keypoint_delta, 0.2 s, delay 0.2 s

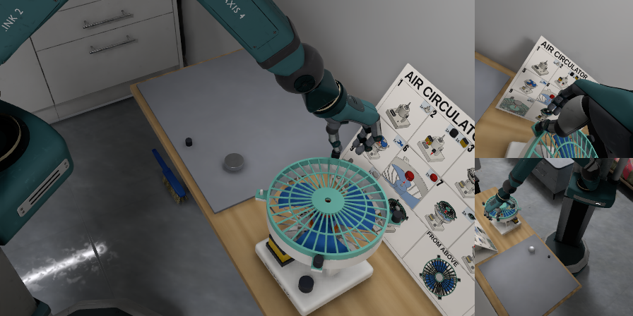R 199 705 655, 0 100 0, 99 0 16, 21, tips 15 29 124, 21 65 125, 4 65 125. Base. Camera 926, -1 75 66, 100 1 0

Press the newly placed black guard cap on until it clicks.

R500509500505500501496500500t500500500i500500500 B500500500
